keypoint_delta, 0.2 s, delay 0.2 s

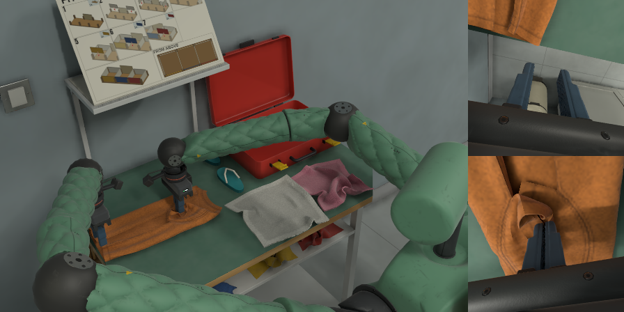R -206 1149 1343, 1 100 0, -56 0 83, 2. L -398 1064 1132, 0 100 0, 56 0 -83, 30. Camera 1978, -2 58 81, 100 3 0

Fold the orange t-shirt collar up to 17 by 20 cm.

R496487509510498483505501491 L500500500
